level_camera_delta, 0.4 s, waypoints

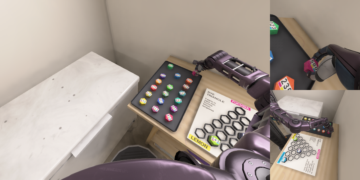R 404 479 478, 0 100 0, 39 0 92, 31, tips 13 18 104, 20 61 105, 6 62 105, -8 34 52, -18 33 46. Base. Camera 1384, 0 82 57, 100 0 0

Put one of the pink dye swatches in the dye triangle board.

R587480464500491500485t501513498i499494499m499495499r500500498l501500498
